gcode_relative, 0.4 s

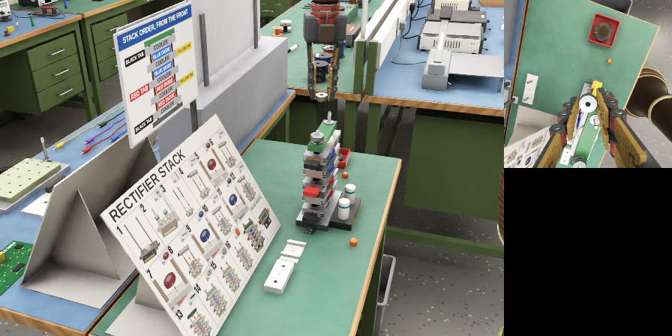R 533 -320 270, 0 0 -100, -100 -1 0, 28. Camera 665 861 703, 3 -88 -48, -100 -2 -2

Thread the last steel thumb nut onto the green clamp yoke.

G91 G1 X-7.7 Y36.4 Z20.8 A0.1 B0.2 C36.9 S1.0
